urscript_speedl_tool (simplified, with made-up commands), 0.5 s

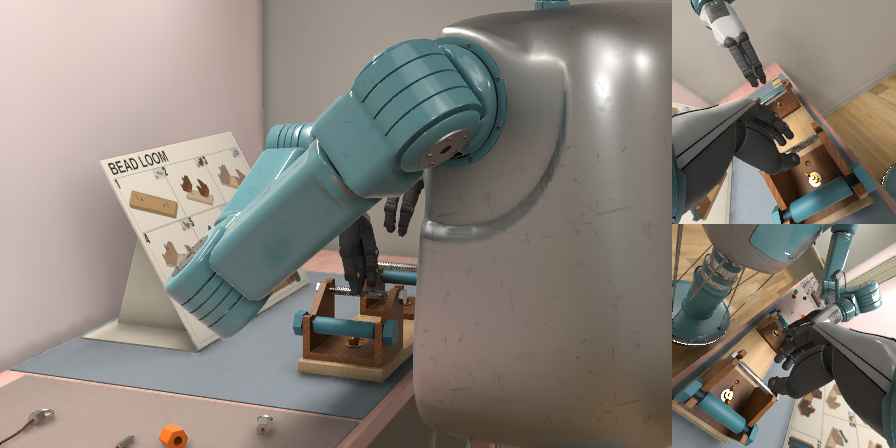R 98 307 1590, -18 98 7, -33 0 -95, 23, tips 15 28 124, 24 66 126, 6 66 125. L 34 358 1438, 17 98 -6, -31 -1 -95, 23, tips 15 -28 125, 24 -66 126, 7 -66 125. Base. Camera 471, 0 19 98, 100 0 0

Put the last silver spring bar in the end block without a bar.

right: speedl(in_tool([0.000, 0.000, 0.000, 0.00, 0.00, 0.00]), a=5)
right: rq_move(194)
right: set_thumb([0.000, 0.000, 0.000])
right: set_index([0.000, 0.000, 0.000])
right: set_middle([0.000, 0.000, 0.000])
left: speedl(in_tool([0.058, 0.060, -0.108, 0.00, 0.00, 0.00]), a=5)
left: rq_move(193)
left: set_thumb([0.000, 0.000, 0.000])
left: set_index([0.000, 0.000, 0.000])
left: set_middle([0.000, 0.000, 0.000])
set_base([0.000, 0.000, 0.000])
